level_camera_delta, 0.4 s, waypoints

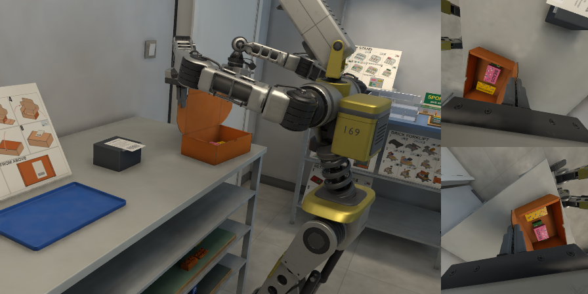R 69 341 1735, -10 99 -8, 68 1 -74, 2. L -106 341 1492, 5 99 12, -91 -1 41, 2. Base. Camera 540, 3 31 95, 100 -10 0

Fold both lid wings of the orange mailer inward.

R510500482500553501498 L520501496500446500498 B500500500
